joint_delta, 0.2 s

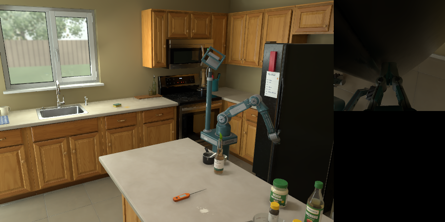R joints 65 47 107 78 56 -150, 376 -383 808, 77 27 -58, 34 -94 1, 0. Base. Camera -1675 -1879 1762, 47 84 -27, 87 -49 0

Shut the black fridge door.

R441481550577474470500 B500500500
